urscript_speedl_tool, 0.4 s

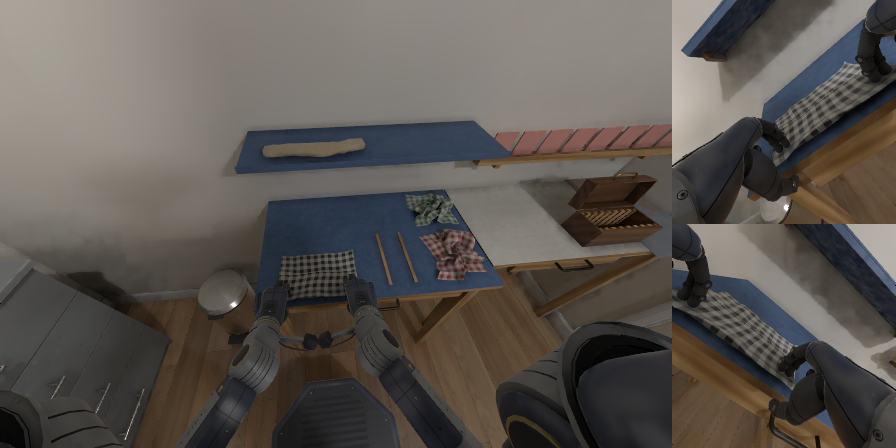R 44 636 275, -4 94 34, -13 -35 93, 43, tips 15 18 124, 24 76 125, 6 76 125, -10 40 66, -21 39 60. L -149 637 257, -3 94 35, 6 35 -93, 43, tips 15 -18 124, 23 -76 125, 6 -76 125, -10 -40 66, -21 -39 59. Base. Head -6 49. Camera 1443, 0 75 66, 100 0 0

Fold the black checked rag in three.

speedl(in_tool([-0.002, -0.011, -0.003, -0.15, -0.01, -0.01]), a=5) # right
rq_move(215) # right
set_thumb([0.000, 0.038, 0.000]) # right
set_index([0.000, -0.036, 0.000]) # right
set_middle([0.000, -0.036, 0.001]) # right
set_ring([0.000, 0.000, 0.000]) # right
set_little([0.000, 0.000, 0.000]) # right
speedl(in_tool([0.000, 0.010, -0.004, 0.15, 0.01, 0.00]), a=5) # left
rq_move(210) # left
set_thumb([0.000, -0.038, 0.000]) # left
set_index([0.000, 0.036, 0.000]) # left
set_middle([0.001, 0.019, 0.000]) # left
set_ring([0.000, 0.000, 0.000]) # left
set_little([0.000, 0.000, 0.000]) # left
set_base([0.000, 0.000, 0.000])
set_head([0.00, 0.00])
